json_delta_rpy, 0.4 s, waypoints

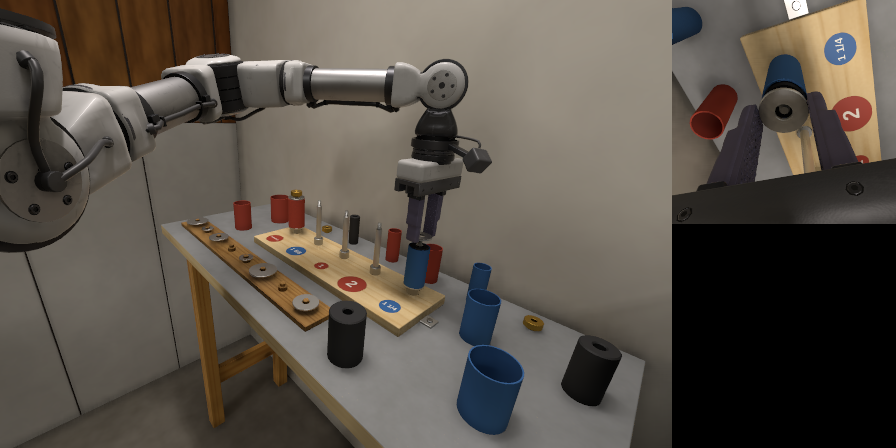R 641 -282 139, 0 0 -100, -88 47 -1, 35. Base. Camera 137 -335 327, 86 36 -35, 40 -92 4

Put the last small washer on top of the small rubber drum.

{"arm": {"position": {"x": 0.4, "y": 0.4, "z": -10.0}, "grip": 0.26}}
